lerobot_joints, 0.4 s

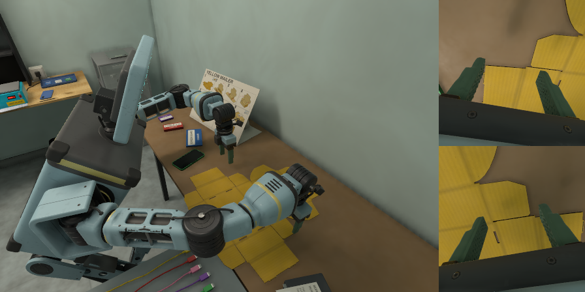R joints 133 25 -93 51 99 -92 6, 690 -240 61, -2 9 -100, 35 -93 -9, 70. L joints 133 32 -88 96 97 -91 81, 552 123 79, 3 -7 -100, 29 -96 8, 70. Torso joints 244. Base. Camera 386 -755 783, 12 80 -59, 98 -17 -3
{"right_j1.pos": 132.6, "right_j2.pos": 25.1, "right_j3.pos": -93.2, "right_j4.pos": 51.0, "right_j5.pos": 99.4, "right_j6.pos": -91.5, "right_j7.pos": 5.9, "right_grip.pos": 64, "left_j1.pos": 133.4, "left_j2.pos": 31.8, "left_j3.pos": -87.8, "left_j4.pos": 96.0, "left_j5.pos": 96.7, "left_j6.pos": -90.6, "left_j7.pos": 81.3, "left_grip.pos": 63, "t1.pos": 244.3, "forward.pos": 0.0, "left.pos": 0.0, "turn_left.pos": 0.0}

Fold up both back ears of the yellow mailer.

{"right_j1.pos": 130.3, "right_j2.pos": 25.2, "right_j3.pos": -93.0, "right_j4.pos": 51.0, "right_j5.pos": 98.8, "right_j6.pos": -89.9, "right_j7.pos": 5.6, "right_grip.pos": 64, "left_j1.pos": 131.9, "left_j2.pos": 21.4, "left_j3.pos": -89.4, "left_j4.pos": 86.1, "left_j5.pos": 94.4, "left_j6.pos": -87.9, "left_j7.pos": 84.6, "left_grip.pos": 63, "t1.pos": 244.2, "forward.pos": 0.2, "left.pos": 0.0, "turn_left.pos": 0.0}
